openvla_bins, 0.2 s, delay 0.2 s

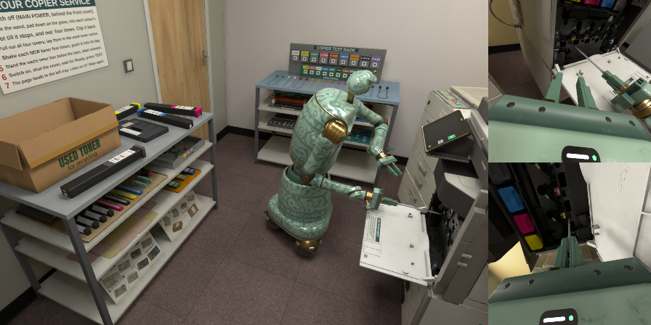R 824 223 1655, 91 22 -34, -2 86 52, 4. L 897 68 1770, 42 73 -55, -89 22 -39, 28. Base. Camera 1629, 0 -86 -50

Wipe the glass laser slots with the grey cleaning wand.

142 131 123 128 128 128 0 128 128 128 128 128 128 64 128 128 128
